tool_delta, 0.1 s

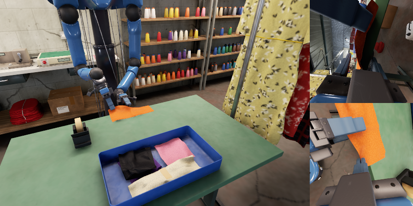R -262 528 886, 40 84 -37, 25 -49 -84, 2. L -166 547 909, 44 2 -90, -1 100 2, 60. Base. Camera 548, 0 49 87, 100 1 0

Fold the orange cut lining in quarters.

R500500500500500500501 L500498500500499500495
